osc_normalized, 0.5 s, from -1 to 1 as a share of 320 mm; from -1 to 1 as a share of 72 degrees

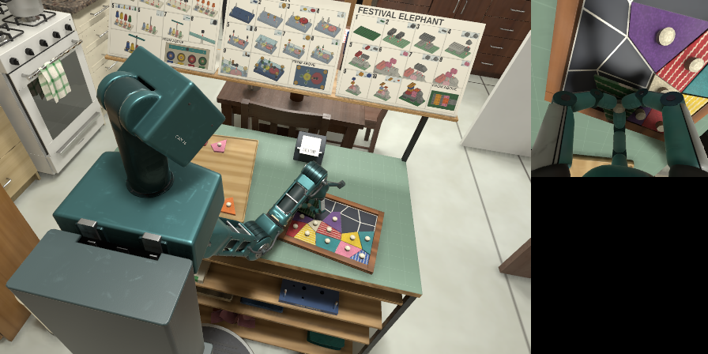R 516 -282 29, 0 0 -100, -97 23 0, 11, tips 0 -14 136, 11 6 136, -13 8 136. Base. Camera -291 -212 965, 70 9 -71, 20 -98 8

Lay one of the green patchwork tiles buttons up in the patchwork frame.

[0.000, 0.000, -0.044, -0.002, 0.003, -0.003, 1.00, 0.000, -0.013, 0.008, 0.019, 0.011, 0.014, -0.019, 0.013, 0.018, 0.000, 0.000, 0.000]
